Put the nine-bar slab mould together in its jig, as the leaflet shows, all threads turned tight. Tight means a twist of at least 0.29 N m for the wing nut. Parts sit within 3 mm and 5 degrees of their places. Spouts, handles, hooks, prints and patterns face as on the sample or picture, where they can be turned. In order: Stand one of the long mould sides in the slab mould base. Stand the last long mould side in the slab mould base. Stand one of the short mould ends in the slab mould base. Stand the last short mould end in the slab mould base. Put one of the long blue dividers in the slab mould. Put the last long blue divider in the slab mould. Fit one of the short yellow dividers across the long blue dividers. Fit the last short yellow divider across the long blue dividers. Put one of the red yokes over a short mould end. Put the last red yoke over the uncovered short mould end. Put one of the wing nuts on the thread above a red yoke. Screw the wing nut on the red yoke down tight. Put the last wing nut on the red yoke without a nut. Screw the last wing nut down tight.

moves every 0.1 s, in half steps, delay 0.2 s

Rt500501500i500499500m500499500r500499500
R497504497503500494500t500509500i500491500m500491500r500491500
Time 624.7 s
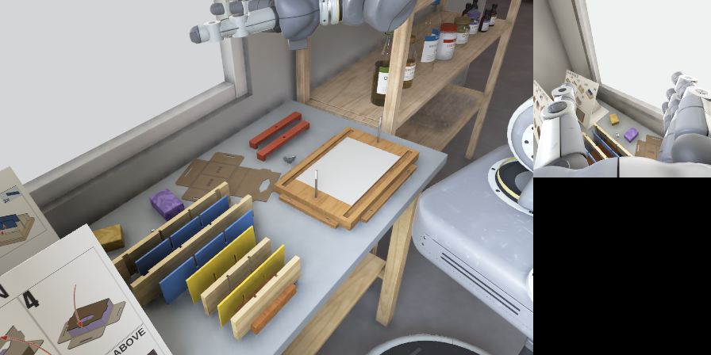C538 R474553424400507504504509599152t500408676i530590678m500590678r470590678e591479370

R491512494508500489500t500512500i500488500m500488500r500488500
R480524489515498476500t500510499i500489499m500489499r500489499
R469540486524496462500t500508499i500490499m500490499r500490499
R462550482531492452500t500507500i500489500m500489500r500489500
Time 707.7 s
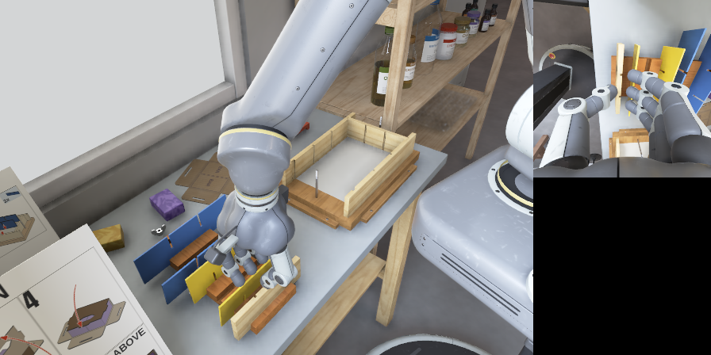C538 R487638359493600507425491565014t500480676i530517678m500517678r470518678e552489353

R501510501
R500504503
hold
hold
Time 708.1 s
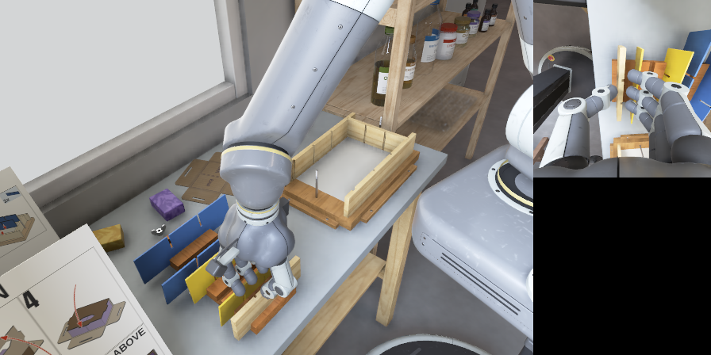C538 R487642359493600506425491566014t500480676i530517678m500517678r470518678e548492352

hold
R500510500
R499522501
R499528501
R500528500
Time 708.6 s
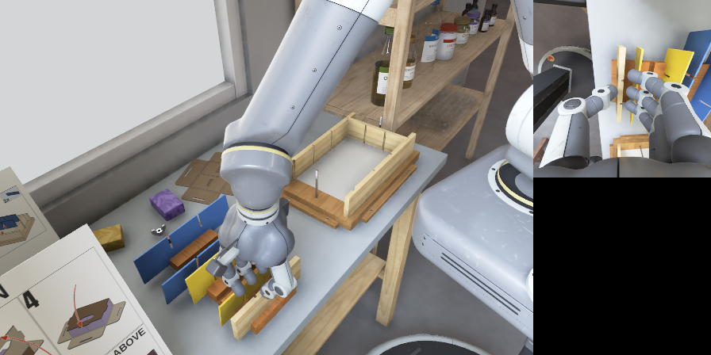C538 R487643359493600506425491566014t500480676i530517678m500517678r470518678e547492352

R500522500
R501518501
R501510501
R500504500
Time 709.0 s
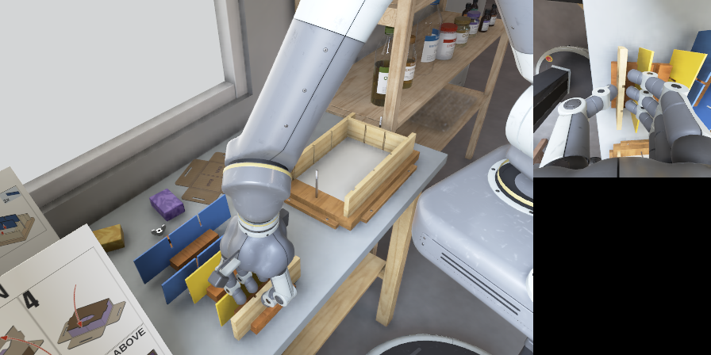C538 R487649359493600506425491566014t500480676i530517678m500517678r470518678e542495351

hold
Rm500501500
Ri500501500
hold
Rt500504500i500496500m500496500r500496500
Rt500505500i500495500r500495500
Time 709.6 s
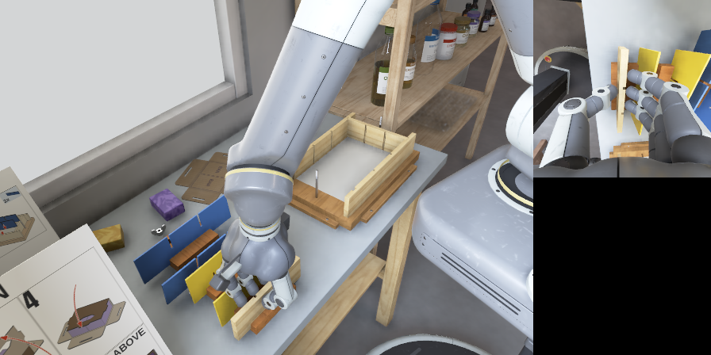C538 R487650359493600506425490566014t500480676i530517678m500517678r470517678e541496351

Rt500505500i500495500m500495500r500495500
Rt500501500i500499500m500499500r500499500
Rt500508496i500496498m500497498r500497498
Rt500515493i500493497m500493497r500493497
R500498500t500519491i500490496m500491496r500490496
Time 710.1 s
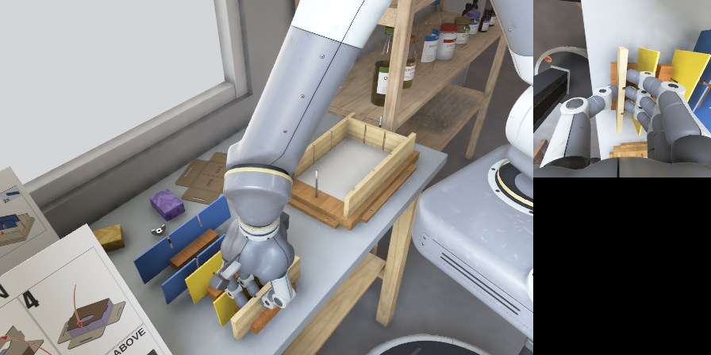C538 R487650359493600506425490566009t500482677i530514679m500514678r470514679e541496351

R500488500
R500476500i500490496m500490496
R501458501
R501442501m500491497
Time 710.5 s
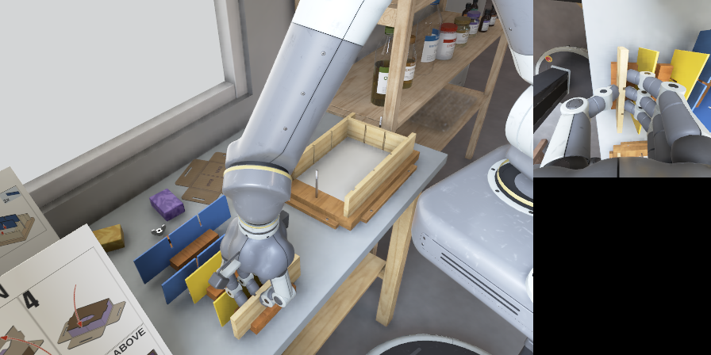C538 R487649359493600506425491566006t500484675i530513678m500513678r470513678e542496351

R500432500
R500430500
R500446500
R500466500
